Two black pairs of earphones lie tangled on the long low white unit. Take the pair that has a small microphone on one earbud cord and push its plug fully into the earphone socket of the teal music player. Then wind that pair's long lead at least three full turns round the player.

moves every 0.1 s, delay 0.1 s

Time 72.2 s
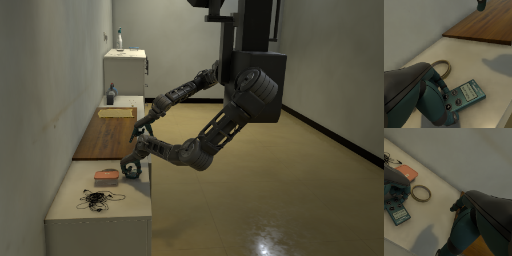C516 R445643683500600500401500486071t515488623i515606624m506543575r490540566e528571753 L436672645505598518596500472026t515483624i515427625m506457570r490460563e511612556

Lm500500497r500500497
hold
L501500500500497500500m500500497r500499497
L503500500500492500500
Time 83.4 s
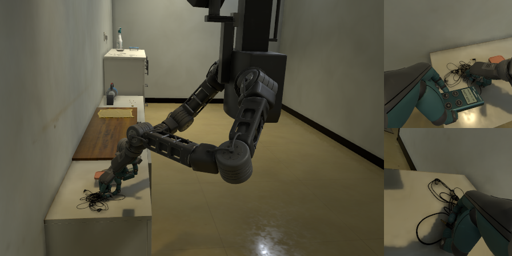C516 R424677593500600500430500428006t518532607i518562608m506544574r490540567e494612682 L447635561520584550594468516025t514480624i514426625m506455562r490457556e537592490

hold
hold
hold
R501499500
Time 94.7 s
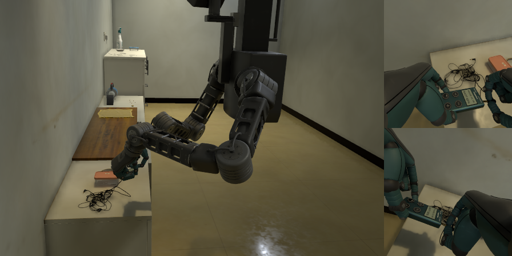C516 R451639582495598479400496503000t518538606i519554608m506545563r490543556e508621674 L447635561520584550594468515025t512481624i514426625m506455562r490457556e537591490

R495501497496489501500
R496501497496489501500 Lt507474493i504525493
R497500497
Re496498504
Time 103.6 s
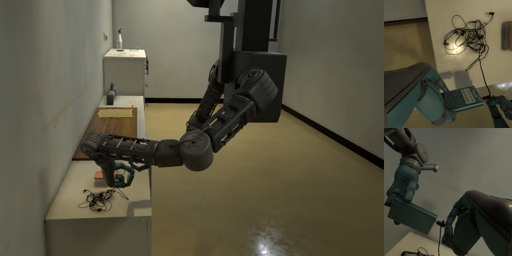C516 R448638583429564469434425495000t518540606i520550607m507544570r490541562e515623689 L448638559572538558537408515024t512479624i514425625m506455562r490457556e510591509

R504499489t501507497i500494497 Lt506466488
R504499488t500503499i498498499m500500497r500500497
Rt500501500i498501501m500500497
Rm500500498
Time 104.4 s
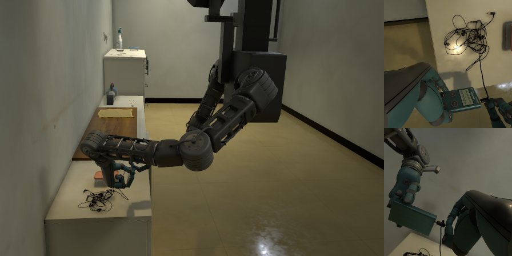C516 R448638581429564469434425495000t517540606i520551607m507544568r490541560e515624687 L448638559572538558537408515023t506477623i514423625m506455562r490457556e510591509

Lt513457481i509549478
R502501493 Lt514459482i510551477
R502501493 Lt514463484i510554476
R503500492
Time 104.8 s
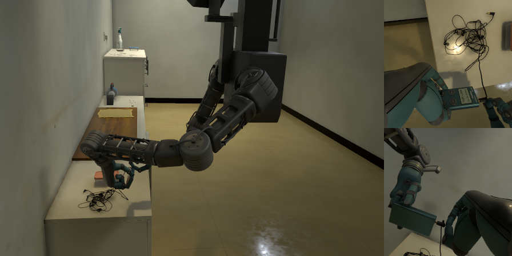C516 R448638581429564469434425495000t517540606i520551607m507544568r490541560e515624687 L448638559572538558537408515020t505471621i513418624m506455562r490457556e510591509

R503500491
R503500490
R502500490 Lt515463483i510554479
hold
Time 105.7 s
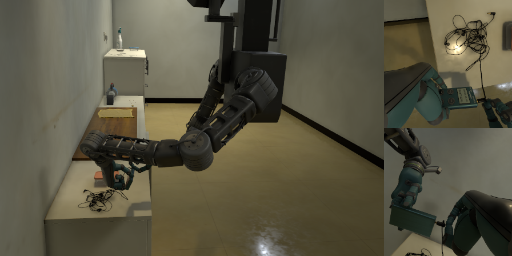C516 R449638579429564469434425495000t517540606i520551607m507544568r490541560e515624686 L448638559572538558537408516018t502468620i513415623m506455562r490457556e510591509

R501500502 L500498513t515473490i508550486
R501500505 L500498514t515474491i507549487
R501501507 L500498514t514475491i506548487
R500501508 L501499513i506546488
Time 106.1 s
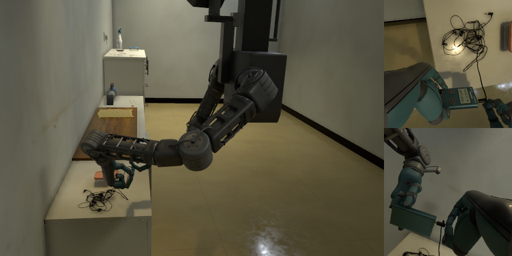C516 R449638582430564469434425495000t517540606i520551607m507544568r490541560e516624688 L447638561572538558537408515019t504470621i513417624m506455562r490457556e509591510

R500500509 L501499512
R500500511 L500500512t511471489i507543488
R500501512e499497512 L500499512
R499500514e498496513 L500499511t508471489i503542488
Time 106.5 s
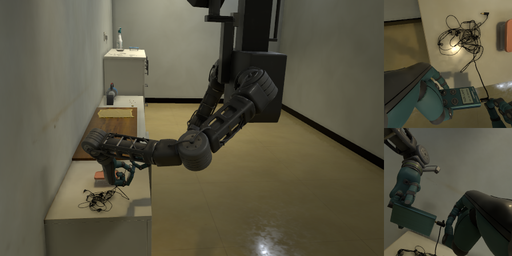C516 R448638588430564469434425494000t517540606i520551607m507544568r490541560e516623695 L447638566572538558537408514021t508474623i514420625m506455562r490457556e509592512

R498499516 L499500508t507470489i506540489
R498500517 L499500506
R499500514 L500500504
hold
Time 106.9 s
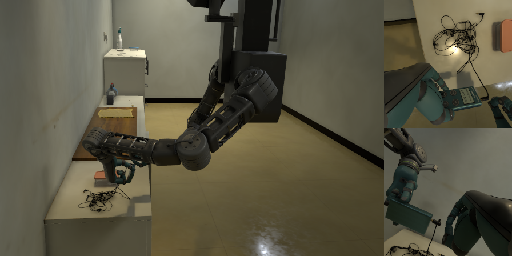C516 R448638594430564469434425495000t517539606i520551607m507544568r490541560e516621699 L447638568572538558537408514022t509475623i514421625m506455562r490457556e508592513

R500500501
Lt505468488i506537489
hold
Ri500498499 Lt504466487
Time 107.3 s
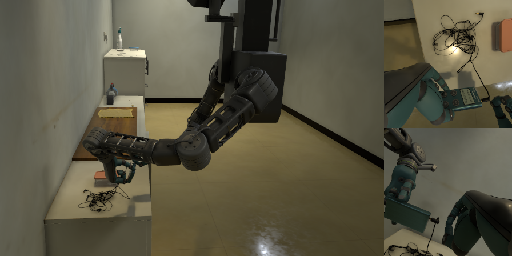C516 R447638595430564469434425495000t517539606i520551607m507544568r490541560e516621701 L447638569572538558537408514021t507475623i521423626m506455562r490457556e508593513

hold
Lt511468488
hold
Lt515468489
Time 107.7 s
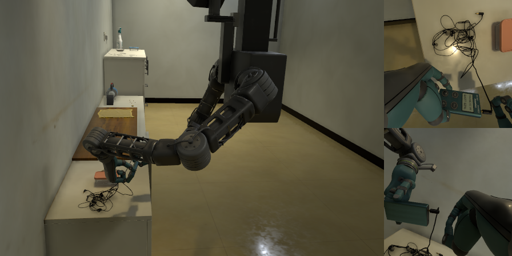C516 R448638595430564469434425495000t517539606i519551607m507544568r490541560e517621701 L447638569572538558537408514019t502474622i523424626m506455562r490457556e508593513

hold
Lt515468488
hold
hold
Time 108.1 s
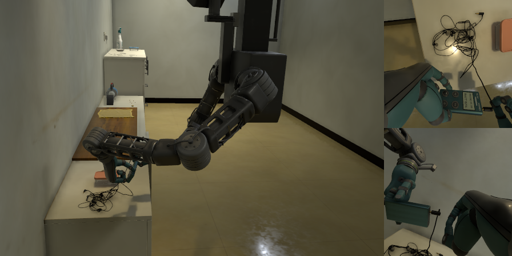C516 R448638595430564469434425495000t517539606i519551607m507544568r490541560e517621701 L447638569572538558537408514021t505475623i523424626m506455562r490457556e508593513

Lt514468488i496536487
hold
Lt512468489i500535489
Lt505465488
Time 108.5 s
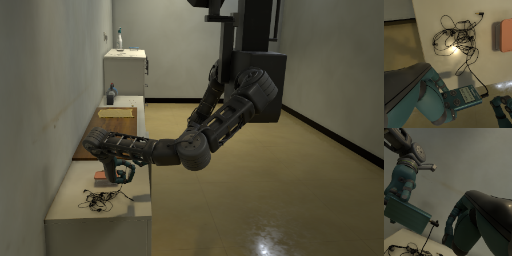C516 R448638595430564469434425495000t517539606i519551607m507544568r490541560e516621701 L447638569572538558537408514024t515478624i513424625m506455562r490457556e508593513

Lt502463486
hold
Lt501464486i506535489
hold
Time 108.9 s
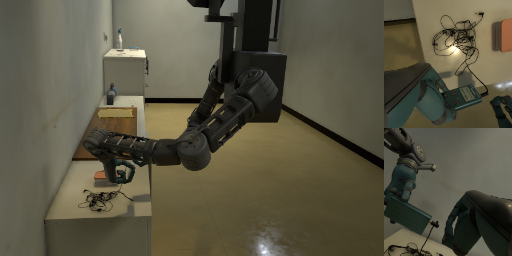C516 R448638595430564469434425495000t517539606i519551607m507544568r490541560e517621701 L447638569572538558537408514024t514477624i513423625m506455562r490457556e508593513

Lt501465487
hold
Lt502466487
hold
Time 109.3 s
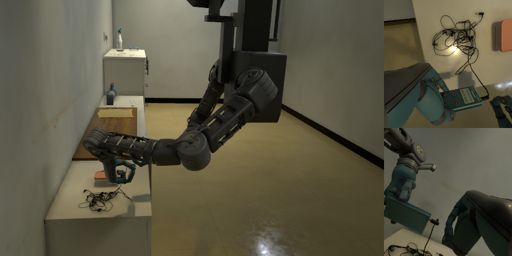C516 R448638595430564469434425495000t517539606i519551607m507544568r490541560e517621701 L447638569572538558537408514023t509477623i514423625m506455562r490457556e508593513

Lt503466488
hold
hold
hold
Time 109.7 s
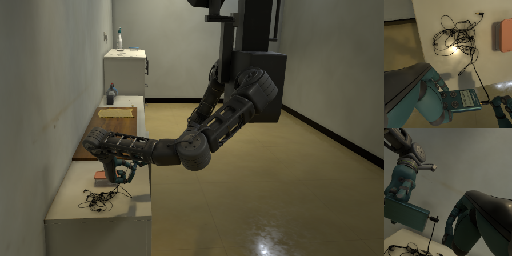C516 R448638595430564469434425495000t517539606i519551607m507544568r490541560e517621701 L447638569572538558537408514023t505477623i515423625m506455562r490457556e508593513

Lt508465487
hold
hold
R500502505500500498500 L500501504500500503500
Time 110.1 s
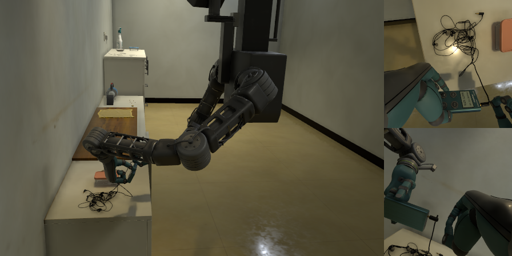C516 R448638595430564469434425495000t517539606i519551607m507544568r490541560e517621701 L447638569572538558537408514022t504476622i515423625m506455562r490457556e508593513

R499506512500500494500 L500504510499500508500
R499511521501499490500 L501509517499500513500
R499514528501499487500 L502512524499500518500
R498516532501499486500e499486529 L502513527498500520500
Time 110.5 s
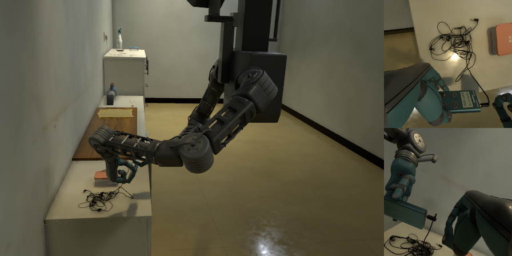C516 R447643602439573469425434493000t517539606i519551607m507544568r490541560e518619708 L447641575564551557552416516022t504476622i515423625m506455562r490457556e512595511

R498516532501499485500e497484529 L502513527498499521500
R497516532502499485500e497483528 L502513526499499521500
R497516531502499485500e498483527 L502513526499500521500
R497517531501499485500e497481525 L503514526498500520500
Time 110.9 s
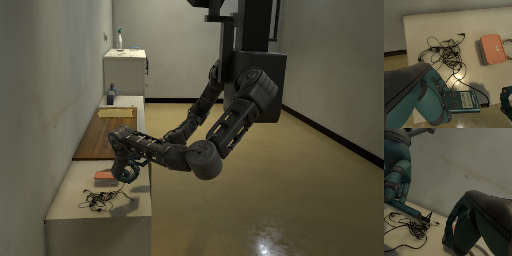C516 R447650616456585470413452490000t517539606i519551607m507544568r490541560e516612720 L447648586546570555575436519022t503476622i515423625m506455562r490457556e518600509

R498517531501499485500 L503515527498499520500
R498518531501499485500 L502516527499499521500
R498520529502499484500 L502516527499500521500
R498522527502499484500 L503518526499500520500
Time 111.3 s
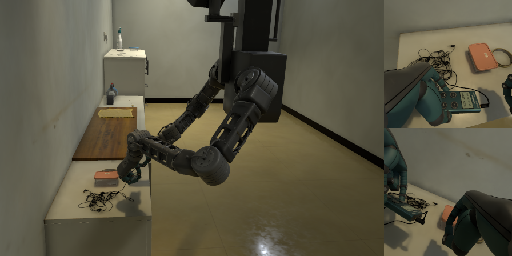C516 R446658628477593472405472488000t517539606i519551607m507544568r490541560e515604729 L447655597523582553590461521022t503476622i515423625m506455562r490457556e523605511

R497523525501499484500 L503520526498499521500e513516511
R498524523501498484500 L503522526498499521500
R499526522501498485500 L503523527499499521500
R500524513501499489500 L502523520499500516500
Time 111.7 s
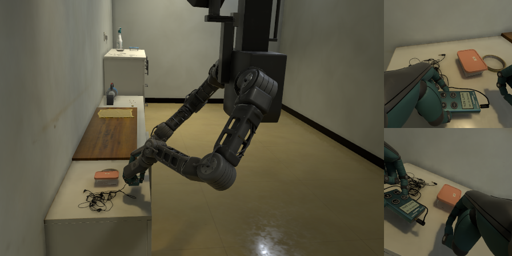C516 R446669638498597474401494486000t517539606i519551607m507544568r490541560e512598733 L446663608497586551597490522022t503476622i515423625m506455562r490457556e529613517

R501521501501500494500e493502494 L502522511499500509500t511466488
R501513493 L500518503
L499512498
L499507499500500501500
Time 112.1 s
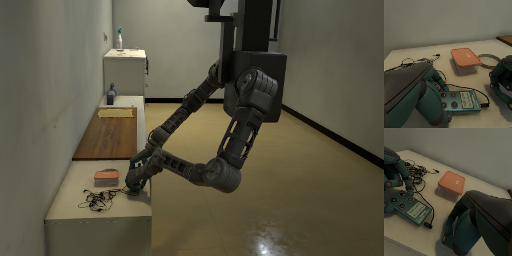C516 R447674638504597475401500485000t517539606i519551607m507544568r490541560e510599731 L447671611491586550597498522022t504476623i515423625m506455562r490457556e532616522

L500506501
L500505501
Lt509468489
hold
hold
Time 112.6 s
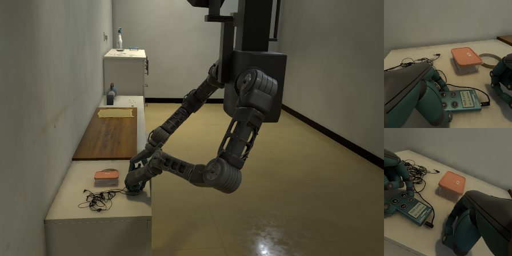C516 R447674638503597475401500485000t517539606i519551607m507544568r490541560e510599731 L446672611490586550598499522023t505477623i515423625m506455562r490457556e533617522

hold
R500500501 L501505500
hold
R500499502
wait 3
R502500504500503500500 L501500502
R504500507500505500500 L501497504
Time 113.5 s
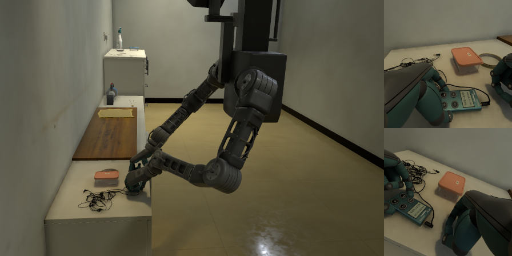C516 R447674638503597475401500485000t517539606i519551607m507544568r490541560e510599731 L446672611490586550598499522023t505477623i515424625m506455562r490457556e533617522

R505500509500507500500 L501497509t508465487
R505500509500507500500 L500498512
R504500507500505500500 L500501511
R502500505500504500500 L500502508
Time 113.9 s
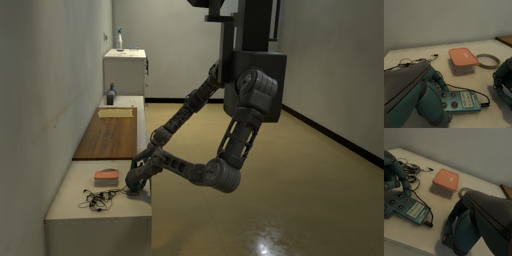C516 R449674642501597475400500495000t517539606i519551607m507544568r490541560e514599733 L446671615490586550598498522022t504476622i515423625m506455562r490457556e532618525

L500502504
Lt510466488
hold
hold
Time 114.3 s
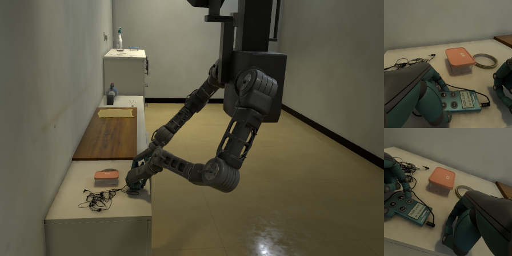C516 R449674643500597475400500498000t517539606i519551607m507544568r490541560e514599733 L446671616490586550598499522022t504476622i515423625m506455562r490457556e532618526

hold
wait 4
Lt505482496i502518497
Lt499500500i500501500
Lt500502500i500498500
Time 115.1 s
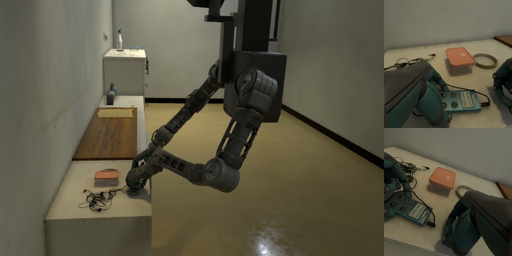C516 R449674643500597475400500498000t517539606i519551607m507544568r490541560e514599733 L446671616490586550598499522023t504476622i515423626m506455562r490457556e532618526

Lt500504500i500496500
Lt503513500i500490499m500501503r500501502
Lt508514501i500490500m500501506r500501505
Lt509509501i500496500r500501505
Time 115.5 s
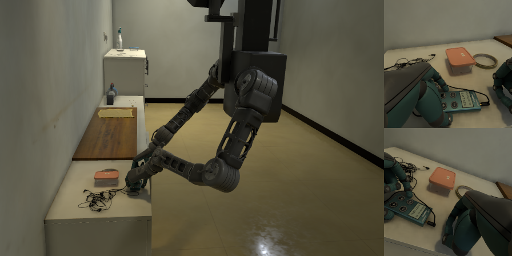C516 R449674643500597475400500498000t517539606i519551607m507544568r490541560e514599733 L446671616490586550598499522031t504482623i515418626m506455563r490457556e532618526

Li500503500m500500506r500501505
Lt504499501m500500506r500501505
Lr500501504
Lm500500503r500501503
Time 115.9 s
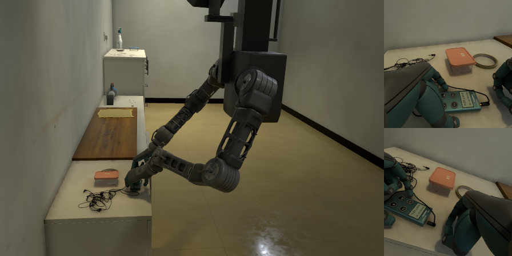C516 R449674643500597475400500498000t517539606i519551607m507544568r490541560e514599733 L446671616490586550598499522040t514491624i515416625m506456572r490459564e532618526

Lt501500500
hold
L500500498499502500500
L499500492496505500500
R500501499 L498500486494508500500e488488485
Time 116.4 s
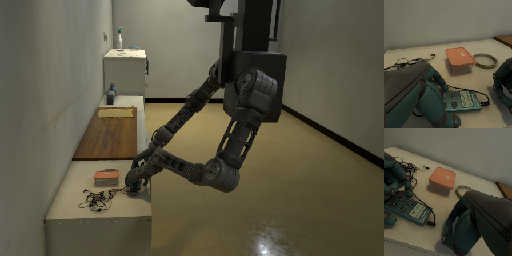C516 R449674643500597475400500498000t517539606i519551607m507544568r490541560e514599733 L447672616491587549598499520040t515491624i515416625m506456574r490460566e531617524

L497500483492510500500
L498500483492511500500
L499500485493511500500
L500500490496508500500
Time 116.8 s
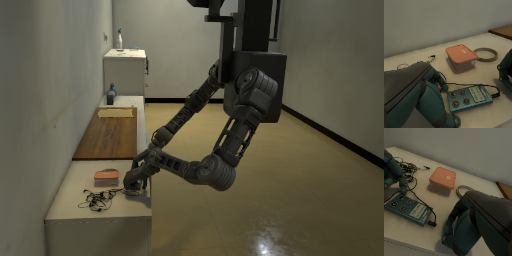C516 R449674642500597474400500498000t517539606i519551607m507544568r490541560e514599733 L446672609497592540600500506040t515491624i515416625m506456574r490460566e526611518

L500500495
hold
hold
hold
